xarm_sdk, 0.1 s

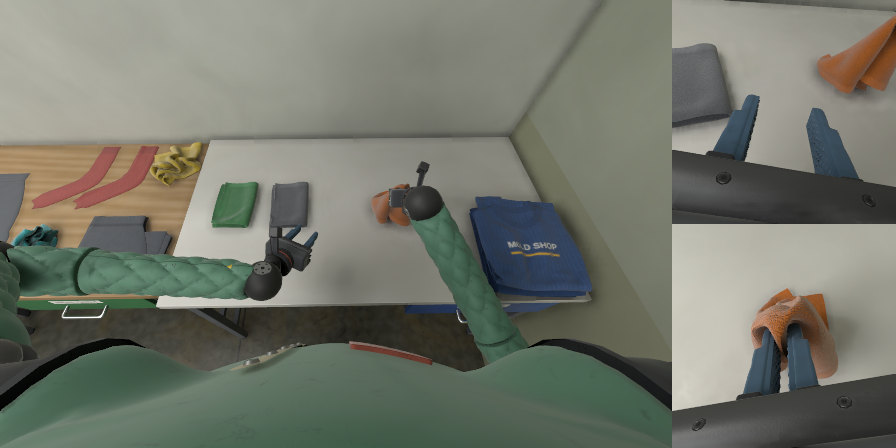R 647 -202 1013, 71 0 -71, 0 -100 0, 8. L 511 87 1005, 83 -39 -41, -42 -91 1, 44. Base. Head 0 58. Camera 128 2 1675, 52 0 -85, 0 -100 0
right.set_servo_cartesian([647.4, -201.7, 1013.1, 179.9, -45.1, 0.3])
right.set_gripper_position(65)
left.set_servo_cartesian([510.7, 86.7, 1004.9, 179.2, -65.9, -24.1])
left.set_gripper_position(339)
base.move(0.0, 0.0, 0.0)
head.move(0.0, 58.0)

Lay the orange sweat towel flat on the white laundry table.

right.set_servo_cartesian([620.3, -205.8, 987.2, 179.9, -45.0, 0.3])
right.set_gripper_position(64)
left.set_servo_cartesian([510.9, 88.0, 1004.6, 179.3, -65.9, -24.1])
head.move(0.1, 58.0)
